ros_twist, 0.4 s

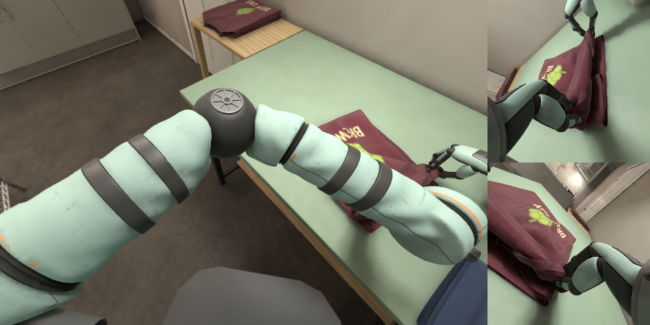R 489 -399 45, 20 14 -97, 79 56 24, 2, tips 13 23 104, 18 37 104, 4 38 105. L 362 -227 45, -5 1 -100, -99 16 5, 0, tips 14 -24 104, 18 -37 104, 4 -36 104. Base. Camera 180 9 477, 52 11 -85, 15 -99 -4

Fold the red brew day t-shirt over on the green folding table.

right_twist: {linear: {x: -0.001, y: -0.001, z: 0.002}, angular: {x: -0.04, y: 0.04, z: 0.00}}
right_gripper: {position: 0.032}
right_thumb: {thumb_x: -0.009, thumb_y: -0.106, thumb_z: 0.035}
right_index: {index_x: 0.009, index_y: 0.121, index_z: 0.035}
right_middle: {middle_x: -0.002, middle_y: 0.101, middle_z: 0.021}
left_twist: {linear: {x: 0.000, y: -0.001, z: 0.003}, angular: {x: 0.00, y: 0.00, z: 0.00}}
left_gripper: {position: 0.031}
left_thumb: {thumb_x: -0.008, thumb_y: 0.105, thumb_z: 0.036}
left_index: {index_x: 0.011, index_y: -0.118, index_z: 0.035}
left_middle: {middle_x: -0.003, middle_y: -0.099, middle_z: 0.019}
cmd_vel: {linear: {x: 0.000, y: 0.000}, angular: {z: 0.000}}
